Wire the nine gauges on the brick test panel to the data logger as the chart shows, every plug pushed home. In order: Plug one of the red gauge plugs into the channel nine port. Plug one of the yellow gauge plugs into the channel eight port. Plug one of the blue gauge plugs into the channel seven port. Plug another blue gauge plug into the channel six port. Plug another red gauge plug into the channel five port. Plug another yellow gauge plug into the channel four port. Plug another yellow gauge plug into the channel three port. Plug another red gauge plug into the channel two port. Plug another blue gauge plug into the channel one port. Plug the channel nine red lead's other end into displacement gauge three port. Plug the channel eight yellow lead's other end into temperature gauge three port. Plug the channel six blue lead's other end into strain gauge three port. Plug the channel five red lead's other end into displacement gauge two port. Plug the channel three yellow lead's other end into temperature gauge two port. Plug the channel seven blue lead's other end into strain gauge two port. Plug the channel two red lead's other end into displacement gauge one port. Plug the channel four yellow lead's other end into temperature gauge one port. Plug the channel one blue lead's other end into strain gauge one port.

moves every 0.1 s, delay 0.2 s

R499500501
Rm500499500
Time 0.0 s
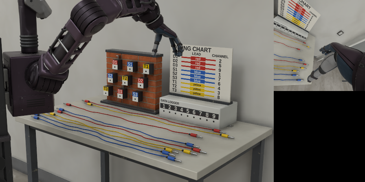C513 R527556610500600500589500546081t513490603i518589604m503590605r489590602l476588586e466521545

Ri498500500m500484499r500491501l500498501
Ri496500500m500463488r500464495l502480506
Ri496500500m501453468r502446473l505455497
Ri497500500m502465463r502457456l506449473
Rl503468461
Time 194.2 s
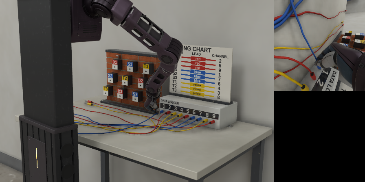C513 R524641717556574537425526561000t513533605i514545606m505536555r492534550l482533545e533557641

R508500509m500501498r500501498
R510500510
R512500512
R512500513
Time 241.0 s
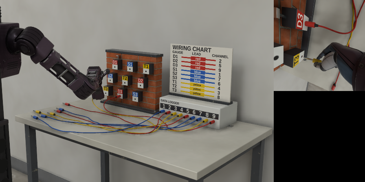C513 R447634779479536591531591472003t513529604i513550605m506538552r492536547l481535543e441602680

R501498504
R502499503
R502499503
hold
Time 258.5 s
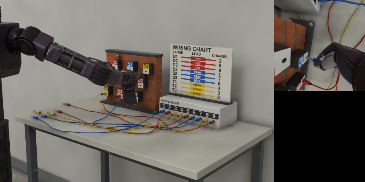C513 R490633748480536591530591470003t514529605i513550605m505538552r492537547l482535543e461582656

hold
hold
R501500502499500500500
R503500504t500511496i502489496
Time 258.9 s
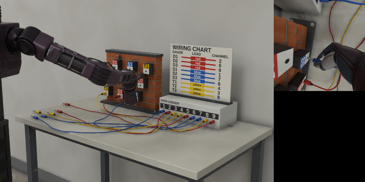C513 R491633749480536591530591470003t514529605i513550605m505538552r492537547l482535543e461583657

R504499506
R503499507500501500500t502512496i502488496
R504499507t503514495i502486495
R504499507t505516494i503483493
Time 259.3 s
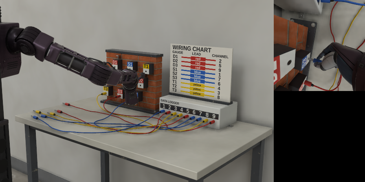C513 R492633750480537591530590470002t512529604i513550605m505538552r492537547l482535543e461583660

R503499505500500500500t505519493i504481492
Rt505521491i504478490
Rt506523490i505476489
Rt506524489i505475488
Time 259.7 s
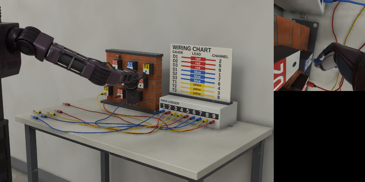C513 R493633752480537591530590469002t511530604i513550605m505538552r492537547l482535543e460583662

hold
R499499502t503513496i502487495
R498500499t500499500i500501500
R498500498t500498500i500502500
Rt500497500i500503500
R498499499
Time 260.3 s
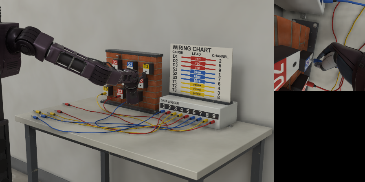C513 R493633752480537591530590469003t511529604i513551605m505538552r492537547l482535543e460583662

hold
R496500497t500498500m500500501r500499501l500500501
R492501493501499499500t501498500m500497503l501498502
R489502489502498498500t501498500i500501500m500499503r500498505l501498504
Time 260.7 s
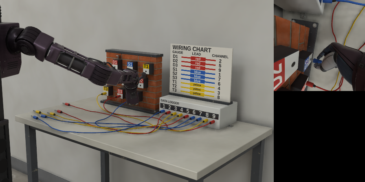C513 R493633751480537591530590469007t511526604i513554605m505538552r492537547l482535543e460583661

R488502487503498498500m500499506r500499503l500499503
R490502490r500499506l500500502
R494501494501499499500l500500501
Rm500500502r500499504l500500501
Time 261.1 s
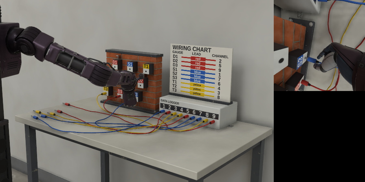C513 R490634747480535591532591472008t512524604i513555605m506536557r492535551l482533546e461583655

Rm500500502l500500501
Rt501504500i500496500m500500503l500500503
hold
Ri500496500
Rt500503500i500496500
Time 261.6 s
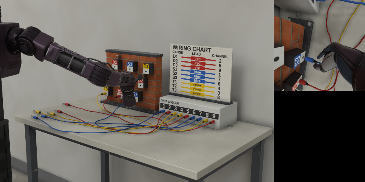C513 R489635746479535591533591473007t512525604i513554605m506536561r492533555l482533548e461583653

Rt500503500i500496500
Rt500499500i501496500
Ri501495500
hold
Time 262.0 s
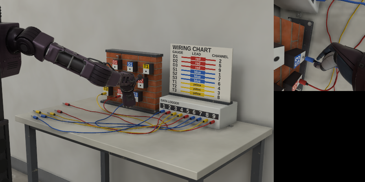C513 R489635746479535591533591473001t513528604i513549605m506536562r492533555l482533550e461583653

Ri500495500
Rt500506499i500496498
Rt501513496i502489495m500500498r500500498l501500498
Rt502520493i503483492m500500497
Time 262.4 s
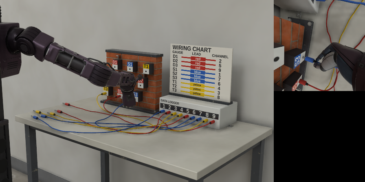C513 R489635746479535591533591473001t513527604i514544606m506536562r492533555l482533550e461583653

Rt502519493i503483492r500500497
Rm500500497l501500498
Rt502519493i503483492m500500497r500500498
Ri503482491r500500498l500500498
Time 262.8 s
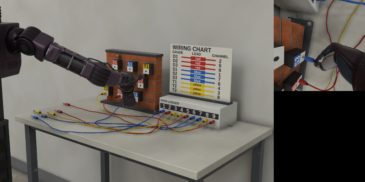C513 R489635746479535591533591473000t513530604i515543605m506536560r492533553l482533548e461583653

R501499502m500500497r500500498l500500498
R502499505
R504498508m500500497r500500498l500500498
R506499510
